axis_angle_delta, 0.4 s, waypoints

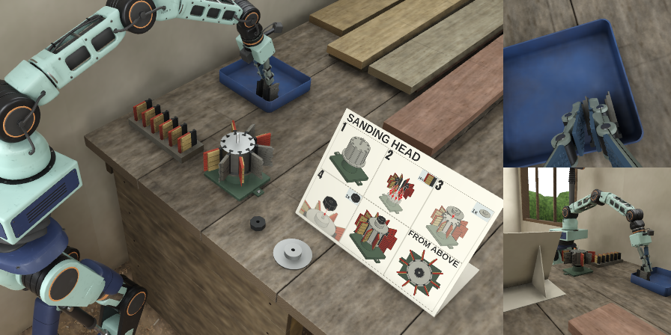R 784 -230 80, 38 -9 -92, -28 -96 -2, 8. Base. Camera -578 -928 1105, 65 35 -68, 50 -87 3

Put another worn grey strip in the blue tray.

position: 0.0 0.0 -1.4; rotation: 0.98 0.20 -0.01 0.4; gripper: 2.3
